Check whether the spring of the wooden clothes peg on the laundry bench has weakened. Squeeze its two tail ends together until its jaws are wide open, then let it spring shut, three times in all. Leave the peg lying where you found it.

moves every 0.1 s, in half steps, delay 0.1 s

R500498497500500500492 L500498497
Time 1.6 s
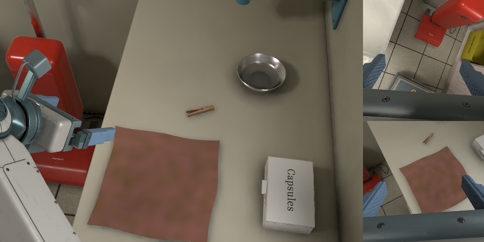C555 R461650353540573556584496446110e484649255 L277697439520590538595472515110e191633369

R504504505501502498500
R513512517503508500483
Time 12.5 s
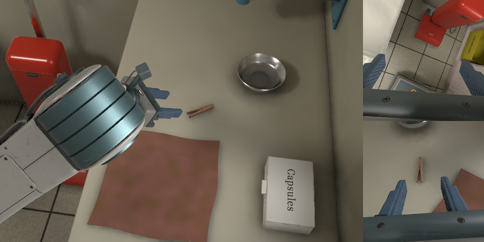C555 R497707403568562540551500414049e475606322 L277697439520590538595472515110e191633369

hold
hold
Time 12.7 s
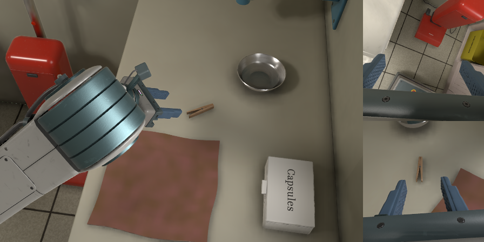C555 R497707403568562540551500414049e475606322 L277697440520590538595473515110e191633369

hold
hold
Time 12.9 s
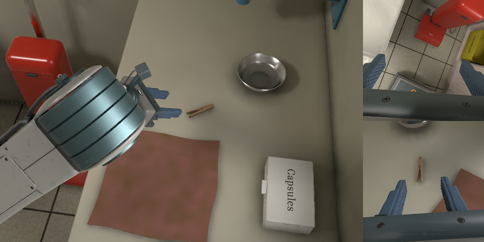C555 R497707403568561540551500414049e475606322 L277697439520590538595472515110e191633369

hold
hold
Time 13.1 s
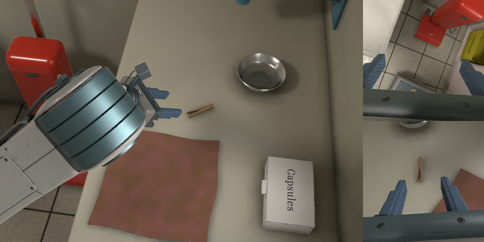C555 R497707403568561540551500414049e475606322 L277697439520590538595472515110e191633369

hold
hold
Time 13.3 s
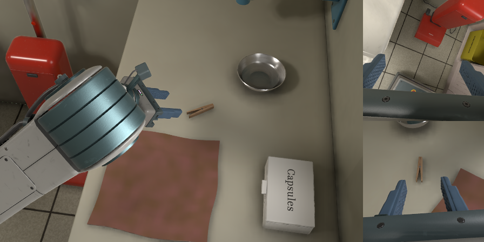C555 R497707403568561540551500414049e475606322 L277697439520590538595472515110e191633369

hold
hold
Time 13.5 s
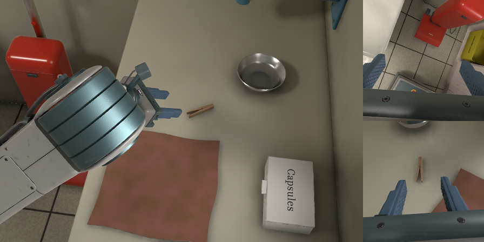C555 R497707403568561540551500414049e475606322 L277697439520590538595472515110e191633369

done
